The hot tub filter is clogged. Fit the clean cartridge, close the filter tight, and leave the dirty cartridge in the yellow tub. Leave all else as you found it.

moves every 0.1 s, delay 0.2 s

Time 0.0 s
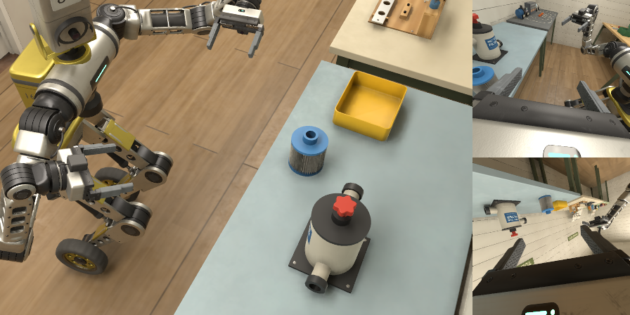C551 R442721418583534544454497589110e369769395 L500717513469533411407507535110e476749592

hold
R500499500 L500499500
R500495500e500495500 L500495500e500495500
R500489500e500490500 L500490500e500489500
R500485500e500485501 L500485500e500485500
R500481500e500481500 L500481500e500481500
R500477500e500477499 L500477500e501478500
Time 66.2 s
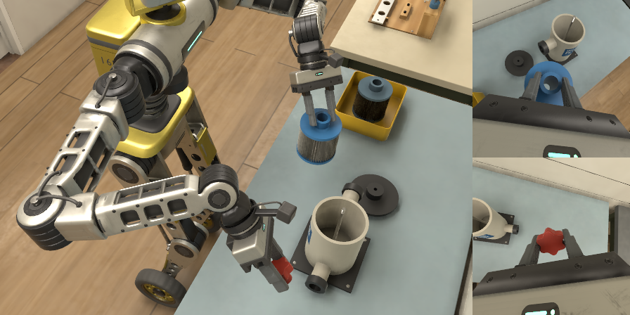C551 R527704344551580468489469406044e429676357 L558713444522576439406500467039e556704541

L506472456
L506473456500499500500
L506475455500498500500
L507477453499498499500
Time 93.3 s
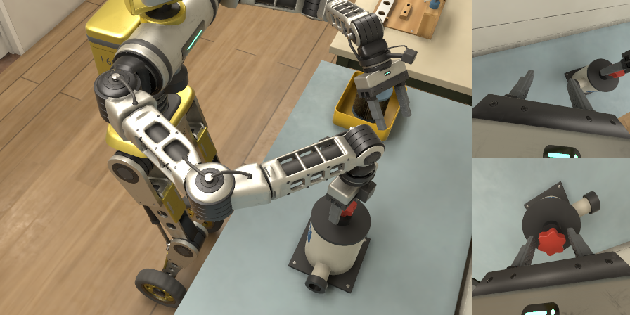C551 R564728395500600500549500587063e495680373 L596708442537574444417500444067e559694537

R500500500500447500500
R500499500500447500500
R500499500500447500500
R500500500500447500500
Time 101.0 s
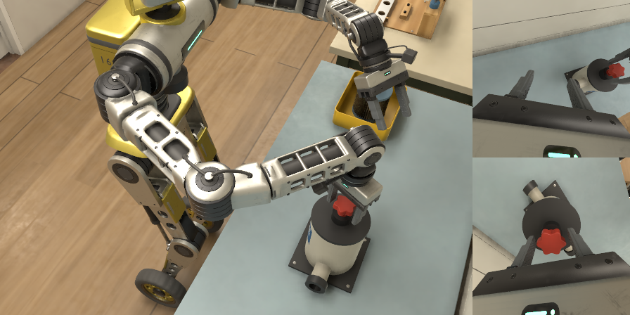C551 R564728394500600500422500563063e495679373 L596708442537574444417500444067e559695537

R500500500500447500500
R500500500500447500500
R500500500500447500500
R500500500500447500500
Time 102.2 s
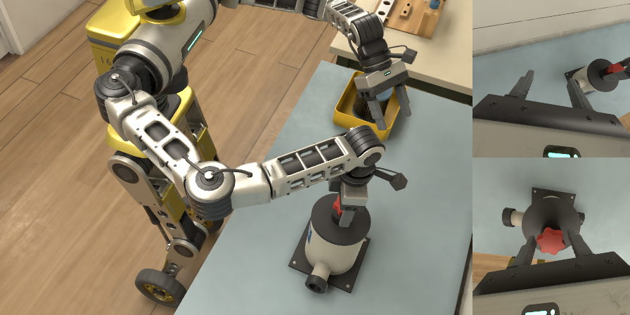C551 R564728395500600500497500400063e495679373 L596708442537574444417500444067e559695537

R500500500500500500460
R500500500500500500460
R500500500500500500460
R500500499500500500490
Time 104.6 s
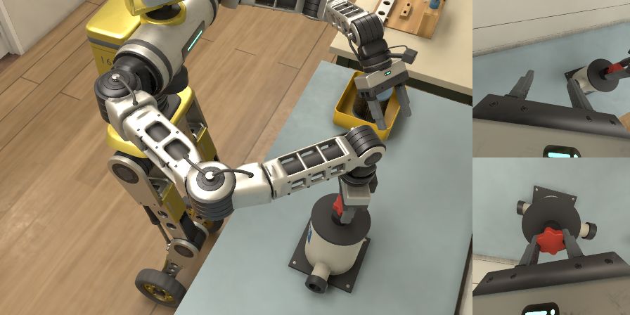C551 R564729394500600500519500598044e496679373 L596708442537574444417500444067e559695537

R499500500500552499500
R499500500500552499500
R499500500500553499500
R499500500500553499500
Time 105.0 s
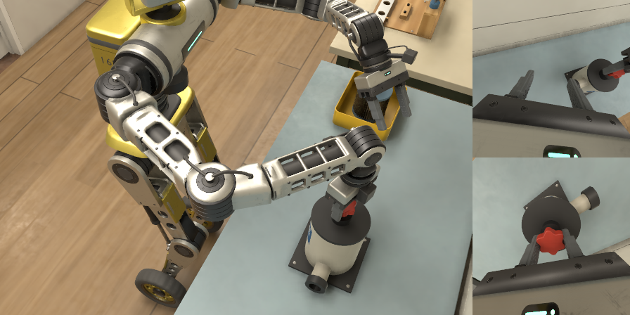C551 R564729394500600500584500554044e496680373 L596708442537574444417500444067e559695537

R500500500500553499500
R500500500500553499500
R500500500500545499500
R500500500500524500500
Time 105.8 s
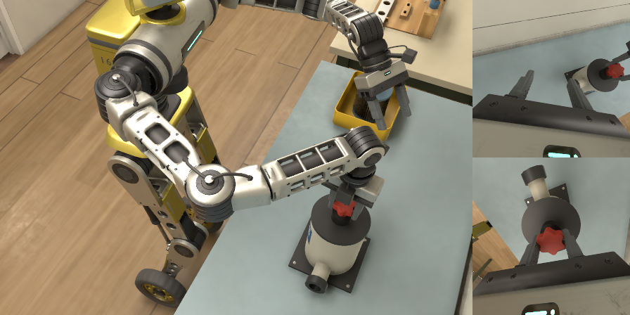C551 R564729394500600500585501448044e496681373 L596708442537574444417500444067e559695537

hold
hold
R500500500500498500500
R500500500500482500500
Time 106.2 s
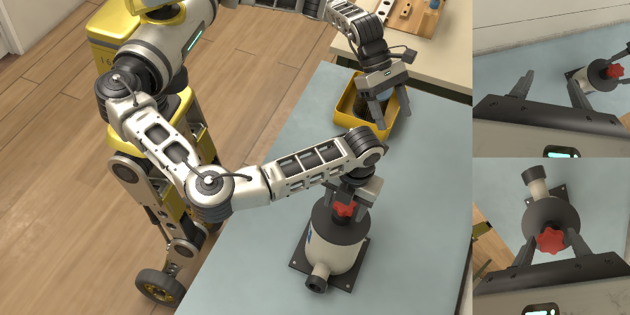C551 R564729394500600500585500448063e495681373 L596708442537574444417500444067e559695537

R500500500500461500500
R500500500499450500500e501495500
R500500500499448500500
R500500500500447500500
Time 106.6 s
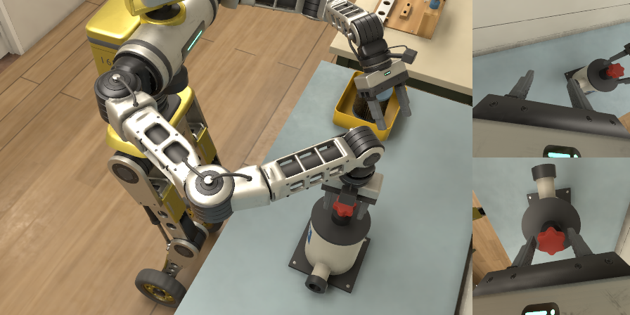C551 R564729394500600500599500484063e495680373 L596708442537574444417500444067e559695537

R500500500500447500500
R500500499500447500500
R500500500500447500500
R500500500499447500500
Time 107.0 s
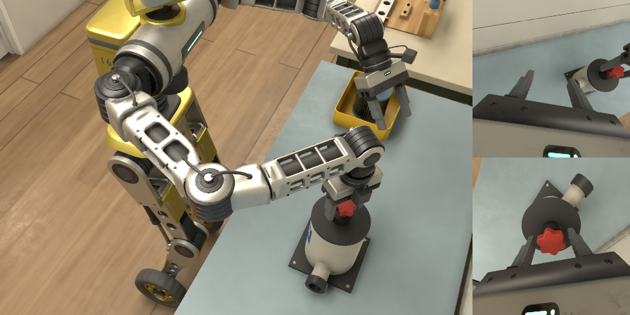C551 R564729394500600500580500561063e495680373 L596708442537574444417500444067e559695537

R500500500499447500500
R500500500500448500500
R500500500500448500500
R500500500500447500500
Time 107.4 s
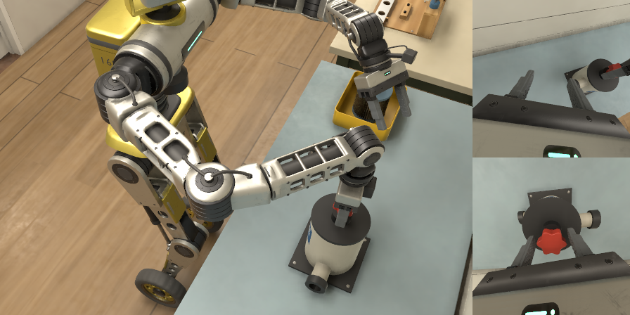C551 R564729394500600500511500599063e495680373 L596708442537574444417500444067e559695537

R500500500500447500500
R500500500500447500500
R500500500500447500500
R500500500499447500500
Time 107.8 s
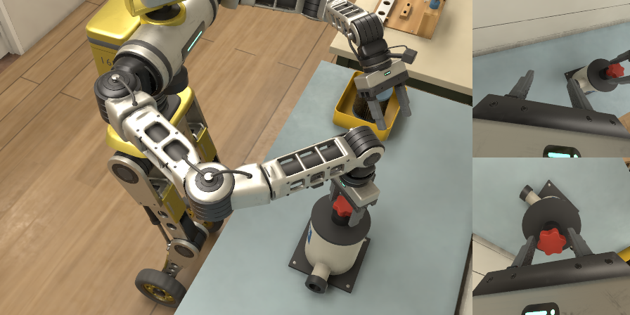C551 R564729394500600500436500577063e495679373 L596708442537574444417500444067e559695537

R500500500499448500500
R500500500500448500500
R500500500500447500500
R500500500500447500500
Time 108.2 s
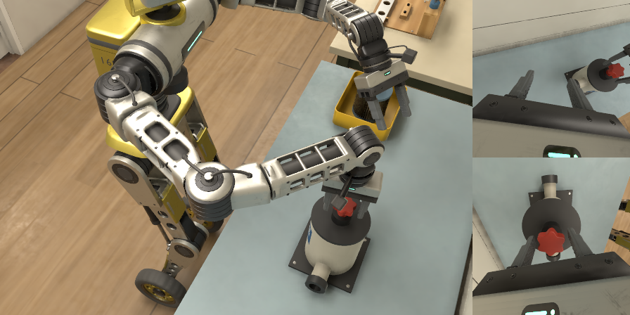C551 R564729394500600500400500508063e495679373 L596708442537574444417500444067e559695537

R500500500500447501500
R500500500500447501500
R500500500500447500500
R500500500500448500500
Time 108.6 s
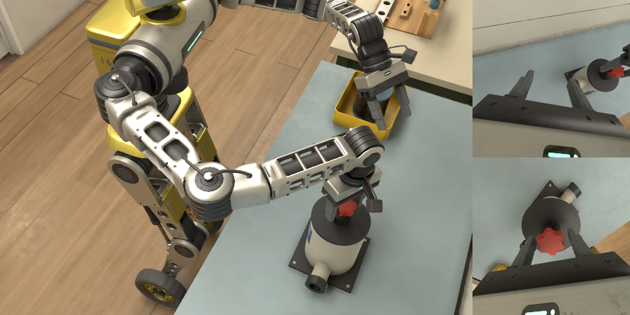C551 R564729394500600500426500433063e495679373 L596708442537574444417500444067e559695537

R500500500500449500500
R500500500500465500500
R500500500500486500500
hold
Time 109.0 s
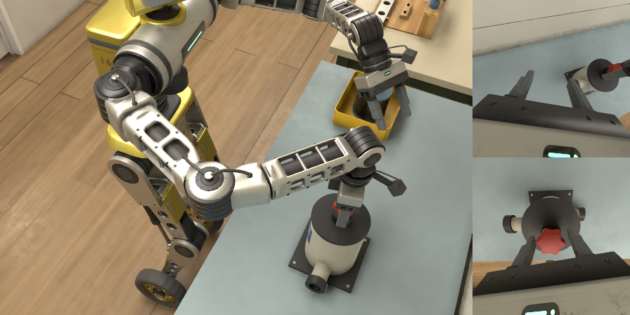C551 R564729394500600500492500400063e495679373 L596708442537574444417500444067e559695537

hold
R500500500500501500460
R500500500500501500460
R500500500500500500460
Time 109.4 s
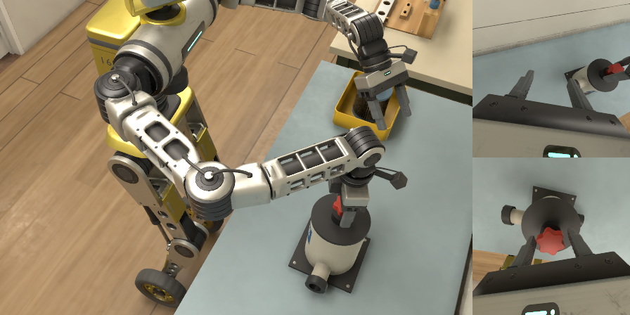C551 R564729394500600500498500400063e495679373 L596708442537574444417500444067e559695537

R500500499499500500490
R500500499499508500490
R500500499499528500490
R500500499499544500500
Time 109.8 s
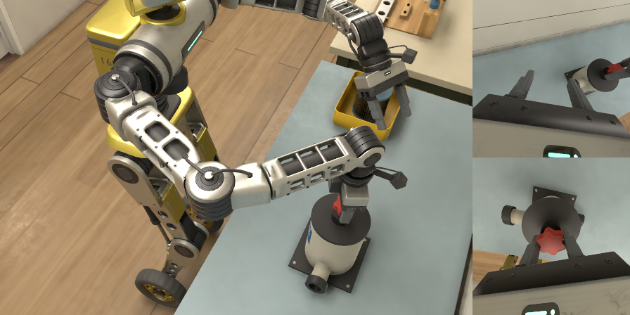C551 R564729395500600500496500400044e495679373 L596708442537574444417500444067e559695537

R500500499499549500500
R500500499499550500500e500497500
R500500499499550500500
R500500499500550500500
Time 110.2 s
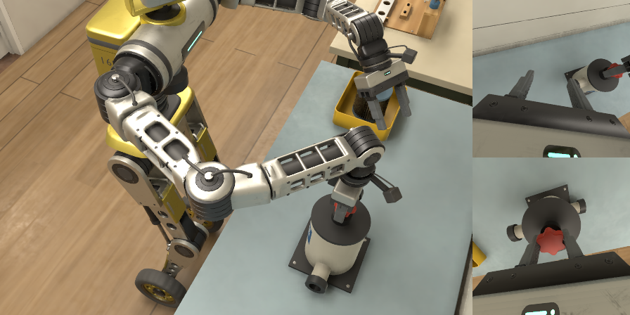C551 R564729395500600500437500422044e495679373 L596708442537574444417500444067e559695537

R500500499500550500500
R500500499500550500500
R500500499500550500500
R500500499500550500500
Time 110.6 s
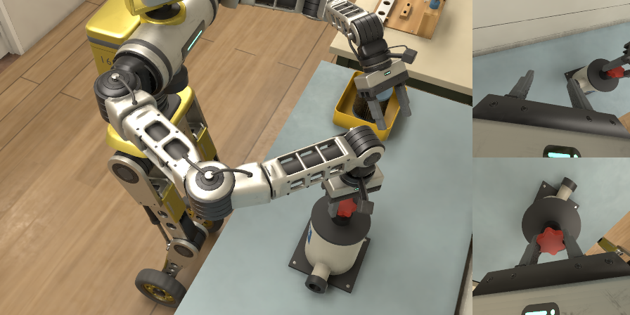C551 R564729395500600500401500487044e495679373 L596708442537574444417500444067e559695537

R500500499500550500500
R499500499500550500500
R499500499500550500500
R499500499500550500500
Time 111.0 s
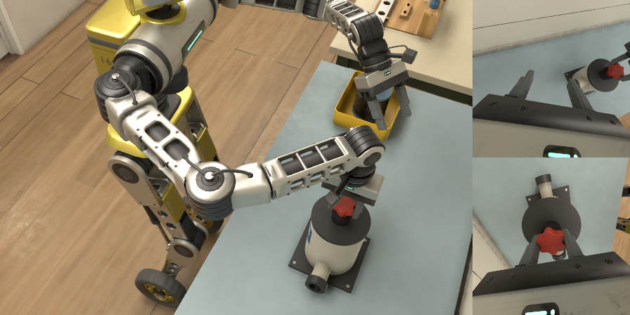C551 R564729395500600500419500559044e495679373 L596708442537574444417500444067e559695537

R499500499500550500500
R499500499500550500500
R499500499500550500500e499497499
R499500500500550499500
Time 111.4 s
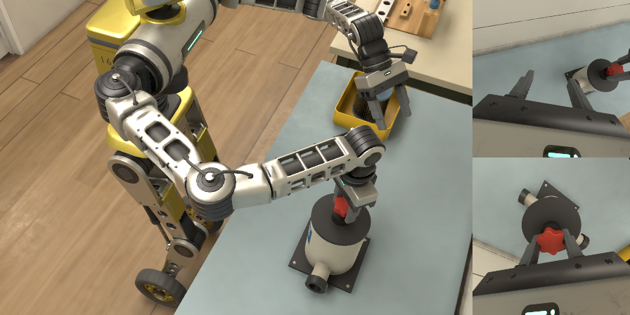C551 R564729395500600500482500598044e496680373 L596708442537574444417500444067e559695537

R499500500500550499500
R499500500500550499500
R499500500500550499500
R499500500500546499500
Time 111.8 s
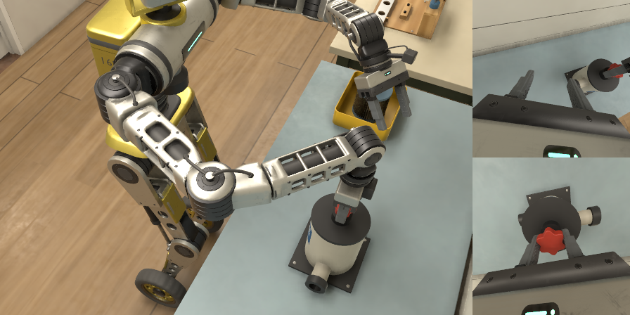C551 R564729394500600500555500583044e496679373 L597708442537574444417500444067e559695537

R500500500500537499500
R500500500500531499500
R500500500500528499500
R500500500500528499500
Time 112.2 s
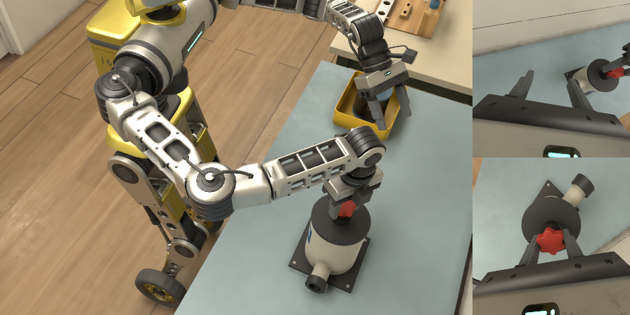C551 R564729394499600500594501534044e496680373 L596708442537574444417500444067e559695537

R500500500500528499500
R500500500500529499500
R500500500500530499500
R500500500500530499500
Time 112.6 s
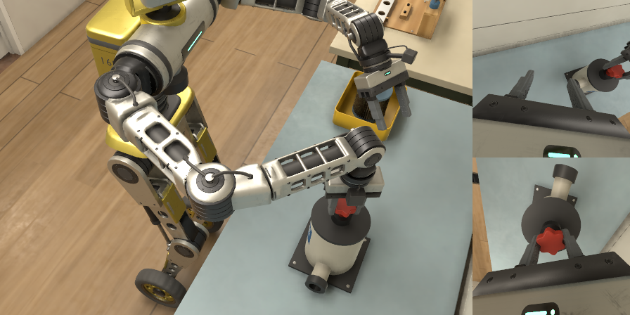C551 R564729394500600500600500495044e496680373 L596708442537574444417500444067e559695537

R500500500500531500500
R500500500500527500500
R500500500500517500500
R500500500500496500500
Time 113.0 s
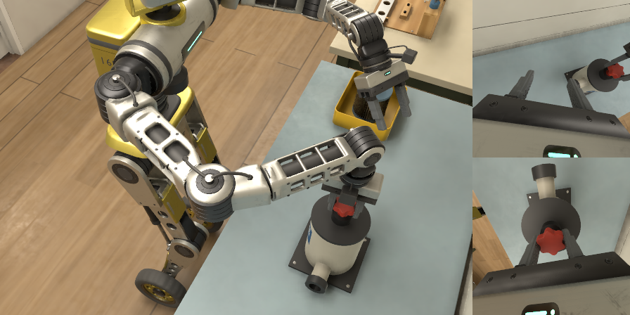C551 R564729395500600500591500458044e496681373 L596708442537574444417500444067e559695537

hold
hold
hold
hold
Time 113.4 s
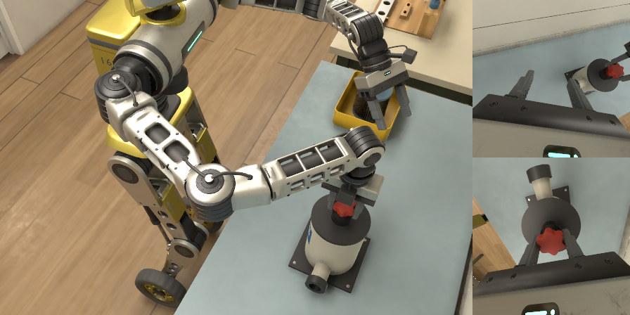C551 R564729395500600500590500457044e495681373 L596708442537574444417500444067e559695537

R500500500500499500530
hold
hold
hold
R500495500
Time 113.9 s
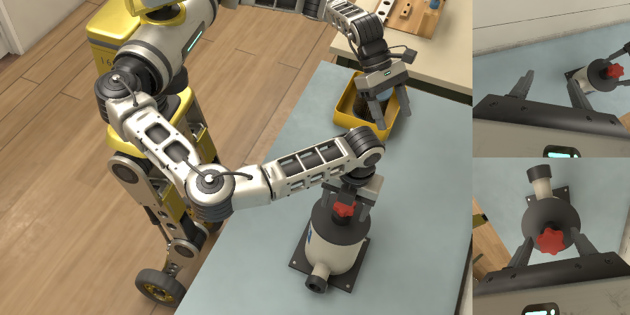C551 R564729395500600500591500458074e495681373 L596708442537574444417500444067e559695537

R500482500
R498471499499500498500
R493470494498500494500
R487474488497500489500
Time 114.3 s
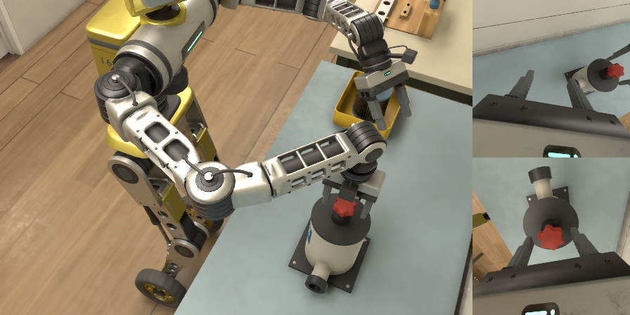C551 R564722394501600499591499458074e495678373 L596708442537574444417500444067e559695537

R480478483496500485500
R476480480496500484500
R474481478496500483500
R473482477495500483500
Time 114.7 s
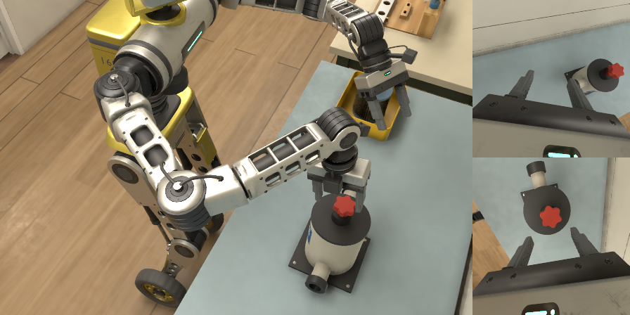C551 R556711387522597494588478459074e480675363 L596708442537574444417500444067e559695537

R472483478495499483500
R473485480496499484500
R477488483496500487500
R484491487497500491500
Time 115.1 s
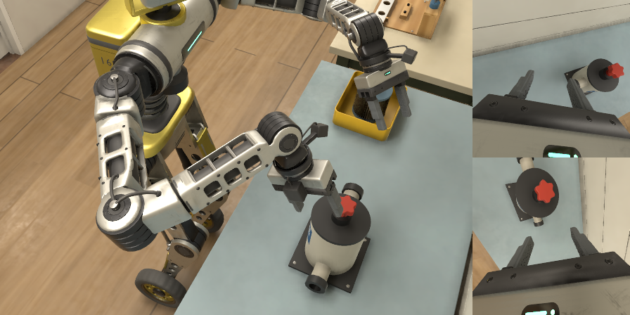C551 R543704378547588488579452462074e455676355 L596708442537574444417500444067e559695537

R493496494499500496500
hold
R500500500
R500500500
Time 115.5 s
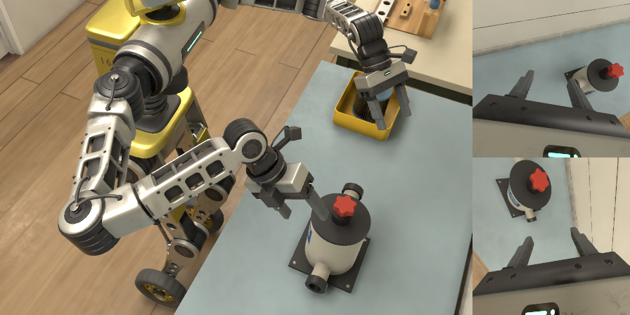C551 R539702374554583485575445463074e447677355 L596708442537574444417500444067e559695537

hold
hold
hold
hold
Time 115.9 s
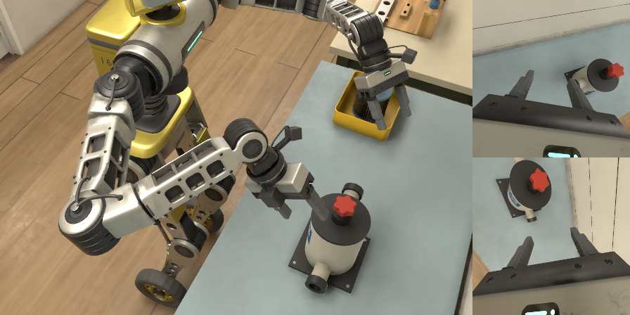C551 R539702374554583485575445463074e447677355 L596708442537574444417500444067e559695537

hold
hold
hold
hold
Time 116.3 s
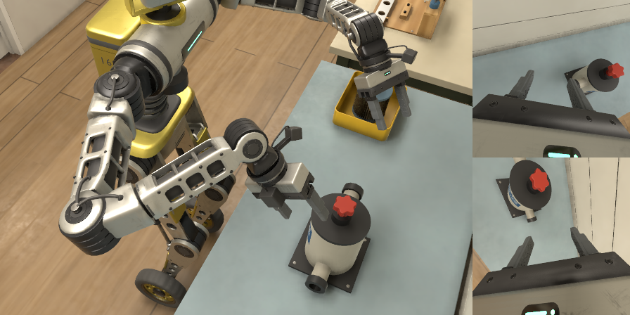C551 R539702374554583485575445463074e447677355 L596708442537574444417500444067e559695537

done
